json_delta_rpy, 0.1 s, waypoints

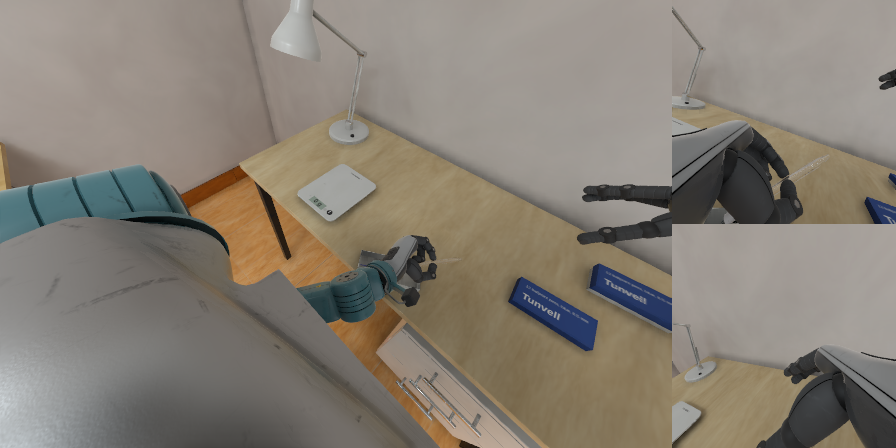R 582 -67 274, -12 77 -62, 99 14 -2, 96, tips 15 -12 123, 21 106 124, 4 106 125. L 453 62 98, 61 -62 -49, -77 -62 -16, 0, tips 18 -34 107, 19 -54 108, 6 -44 68. Camera 141 53 547, 41 42 -81, 72 -69 0

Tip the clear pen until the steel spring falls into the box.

{"right": {"position": {"x": 0.0, "y": 0.0, "z": -0.1}}, "left": {"position": {"x": 1.9, "y": -4.7, "z": 8.9}, "rotation": {"roll": -4.8, "pitch": -2.9, "yaw": 0.1}, "grip": 0.01, "thumb": {"thumb_x": 0.0, "thumb_y": -2.5, "thumb_z": -1.0}, "index": {"index_x": 0.9, "index_y": 3.2, "index_z": -2.0}, "middle": {"middle_x": 0.0, "middle_y": -0.1, "middle_z": 0.3}}}
